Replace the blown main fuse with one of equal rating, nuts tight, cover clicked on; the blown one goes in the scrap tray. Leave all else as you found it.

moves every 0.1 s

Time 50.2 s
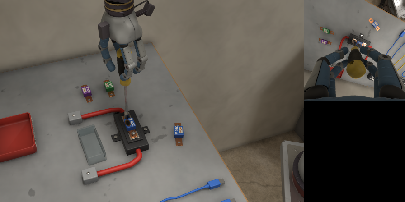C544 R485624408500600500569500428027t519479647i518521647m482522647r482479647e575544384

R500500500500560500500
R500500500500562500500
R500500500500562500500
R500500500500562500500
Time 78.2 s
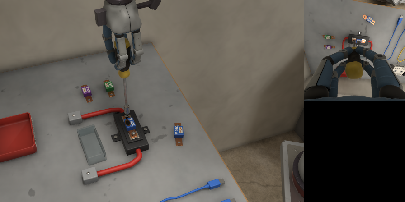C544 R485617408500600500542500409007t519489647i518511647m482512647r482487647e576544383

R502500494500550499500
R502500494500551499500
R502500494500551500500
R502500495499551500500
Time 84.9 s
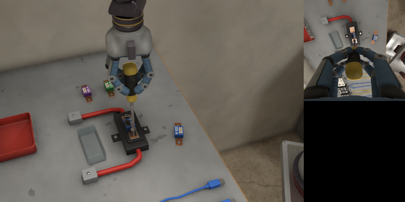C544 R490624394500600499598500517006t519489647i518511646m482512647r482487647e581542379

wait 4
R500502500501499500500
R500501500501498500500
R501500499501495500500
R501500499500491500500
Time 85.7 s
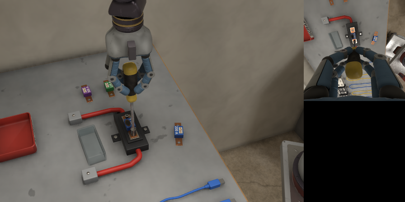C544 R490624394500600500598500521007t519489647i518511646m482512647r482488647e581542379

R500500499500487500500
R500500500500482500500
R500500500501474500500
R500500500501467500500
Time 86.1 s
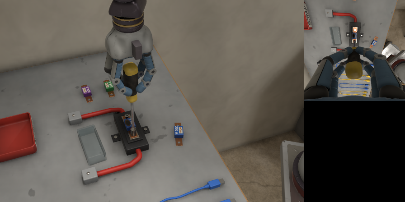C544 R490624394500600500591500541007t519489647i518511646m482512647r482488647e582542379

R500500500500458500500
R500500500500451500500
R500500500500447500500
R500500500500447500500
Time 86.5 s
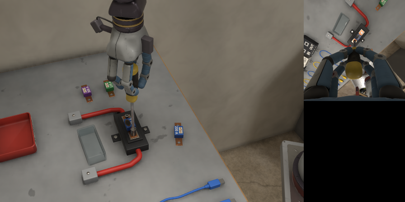C544 R490624394500600500541500591007t519489647i518511646m482512647r482488647e581542379

R500500500500447500500
R500500500501447500500
R500500500501446500500
R500500500500446500500
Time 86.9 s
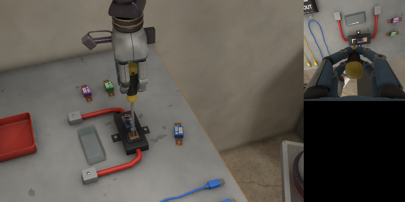C544 R490624394500600501475500597007t519489647i518511646m482512647r482488647e581542379

R500500500500447500500
R500500500500447500500
R500500500500447500500
R500500500500447500500
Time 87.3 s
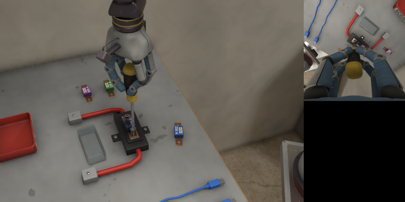C544 R490624394500600500410500543007t519489647i518511646m482512647r482488647e581542379

R500500500500447500500
R500500500500446500500
R500500500500446500500
R500500500500447500500
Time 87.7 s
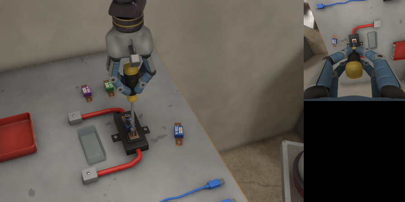C544 R490624394500600500405500468007t519489647i518511646m482512647r482488647e581542379

R500500500500447500500
R500500500500447500500
R500500500500447500500
R500500500500447500500
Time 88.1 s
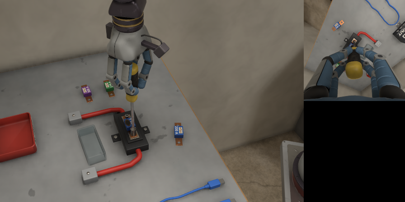C544 R490624394500600500454500411007t519489647i518511646m482512647r482488647e581542379

R500500500500446500500
R500500500501446500500
R500500500501447500500
R500500500500447500500
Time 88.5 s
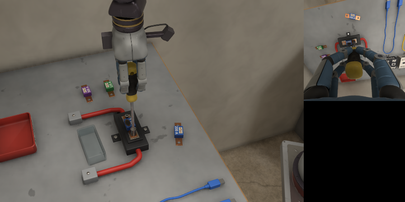C544 R490624394500600500529500404007t519489647i518511646m482512647r482488647e581542379

R500500500500447500500
R500500500500448500500
R500500500500455500500
R500500500500466500500
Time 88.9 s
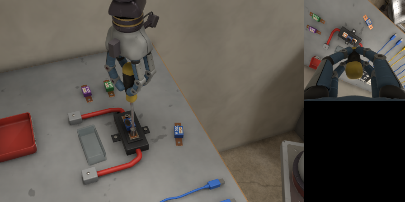C544 R490624394500600500585500448007t519489647i518511646m482512647r482488647e581542379

R500500500500481500500
R500500500500493500500
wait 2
R500501500t499500500i500500501m500499500r500501500
Rt500501500i500499500m500499500r500501500
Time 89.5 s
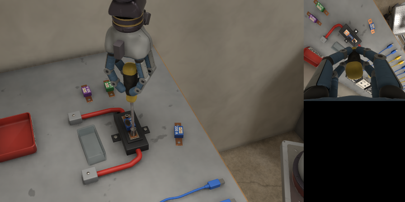C544 R490624394500600500593500463008t519488647i518512647m482513647r482487647e581542379

R500500500501502500500t500499500i500500499m500500499r500499500
R500501500500503500500i500500499m500500499
R500501500500504500500t500499499i500501499m500501499r500499499
R500501500500508500500i500501500m500501500
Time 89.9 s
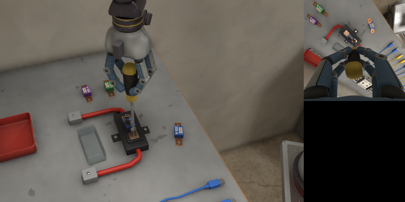C544 R490624394500600500591500460010t519487647i518513646m482514647r482486647e581542379

R500500499500519500500t500495500i500505500m500505500r500495500
R500500500500531500500t499490500i500510500m500509500r500491500
R500500500500545500500i500511500m500509500r500490500
R500500500500555500500t500496500i500505500m500504500r500496500
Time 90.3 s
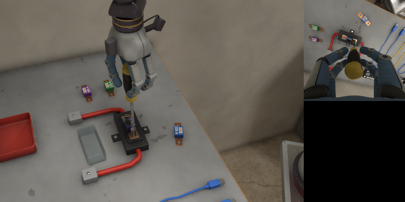C544 R490624394500600500558500419029t518477646i518522646m482522647r482477647e581542379

R500500500499560500500i500501500
R500500500499561500500t500501500r500502500
R500500500500561500500i500499500
R500500500500561500500
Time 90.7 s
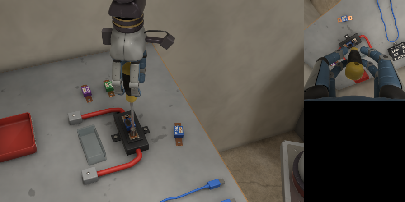C544 R490624394500600500475500403028t518478646i518522646m482522647r482478647e581542379

R500500500500562500500
R500500500499562500500
R500500500499561500500
R500500500500561500500
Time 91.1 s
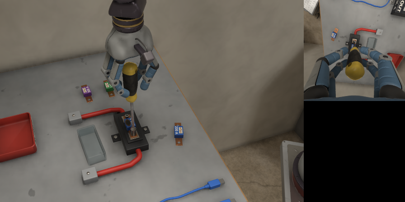C544 R490624394500600500409500459028t518478646i518522646m482522647r482478647e581542379

R500500500500561500500
R500500500500561500500
R500500500499561500500
R500500500499562500500
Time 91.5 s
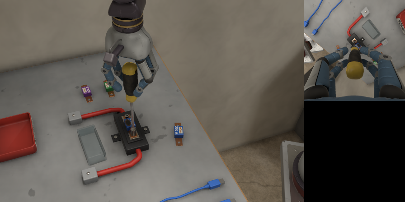C544 R490624394500600500410500544028t518478646i518522646m482522647r482478647e581542379

R500500500500562500500
R500500500500561500500
R500500500500561500500
R500500500500561500500
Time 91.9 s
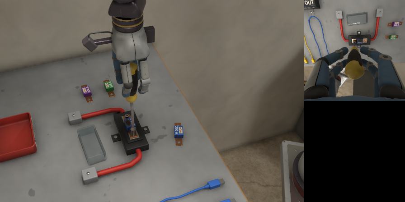C544 R490624394500600500478500598028t518478646i518522646m482522647r482478647e581542379

R500500500500561500500
R500500500500561500500
R500500500500562500500
R500500500500562500500
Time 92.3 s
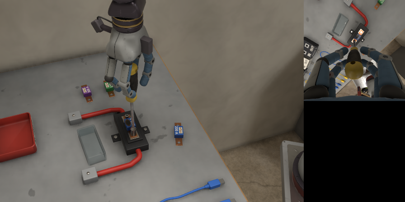C544 R490624394500600500562500579028t518478646i518522646m482522647r482478647e581542379

R500500500500561500500
R500500500500559500500
R500500500500548500500
R500500500500534500500
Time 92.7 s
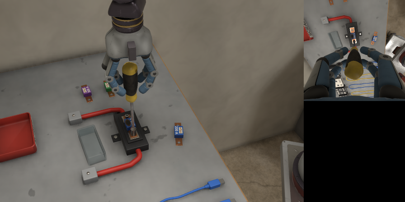C544 R490624394500600500599500514028t518478646i518522646m482522647r482478647e581542379

R500500500500519500500
hold
hold
hold
Rt500503500i500497500m500496500r500504500
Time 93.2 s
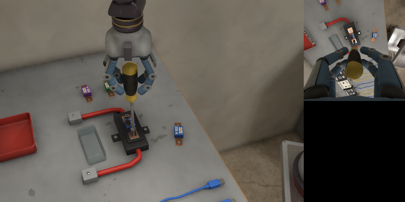C544 R490624394500600500600500503028t518478646i518522646m482522647r482479647e581542379

R500500500500498500500t500505500i500495500m500495500r500506500
R500500500500496500500m500495500
R500500500500492500500t500505500i500495500m500495500r500505500
R500500500500481500500t500502499i500497499m500496498r500504498
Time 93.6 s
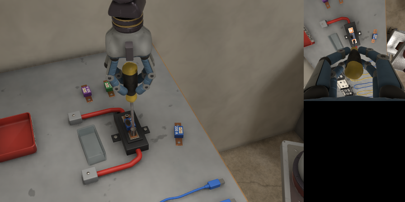C544 R490624394500600500600500510018t518484646i518517646m482517647r482484647e581542379

R500500500500469500500t500511496i500484494m500484493r500517493
R500500500500455500500t500501500i500498500m500499500r500501500
R500500500500445500500t500506498i500490496m500491497r500510496
R500499500500440500500t500514493i500478489m500480490r500522488
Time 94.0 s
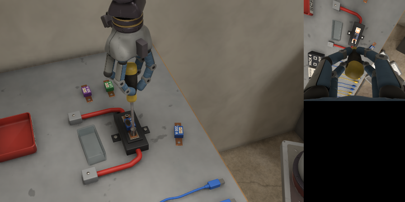C544 R490624394500600500569499572007t518489645i518512645m482510644r482490645e581542379

R500500500500438500500t500517491i500473485m500475486r500527484
R500500500500438500500t500513494i500479489m500481490r500522488
R500499500500438500500t500510496i500483492m500485493r500518492
R500499500500438500500t499509497i500484493m500487494r500517493
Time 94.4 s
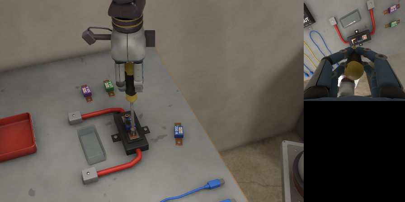C544 R490624394500600500487500599004t519490644i518510644m482508644r482490645e581542379

R500499500500438500500t499508496i500486493m500488494r500515493
R500500500500439500500t499506497i500489495m500491496r500513494
R500500500500439500500t500503499i500493497m500495498r500508497
R500500500500438500500t500501500i500495498m500497499r500506498
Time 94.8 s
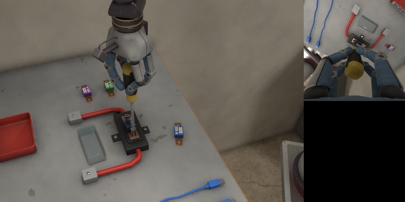C544 R490624394500600500415500552006t519489645i518511645m482509644r482490645e581542379

R500500500500438500500i500496498m500497499r500505498
R500500500500438500500t499500499i500497499m500498499r500504498
R500500500500438500500t499500500i500498500m500499500r500503499
R500500500500438500500t500499500m501500500r500503499
